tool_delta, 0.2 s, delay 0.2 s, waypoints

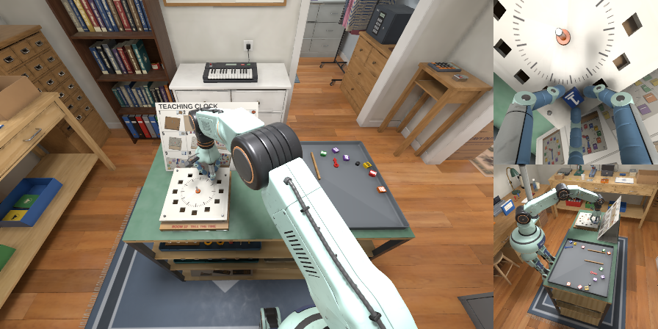R -151 633 488, -4 99 -9, -37 7 93, 36, tips 0 -27 147, 20 11 146, -24 14 146. Base. Head 0 50. Camera 702, 0 77 64, 100 0 0

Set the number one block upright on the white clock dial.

R501499490500500501506t500499500i503502501m497502500 B500500500 E505501
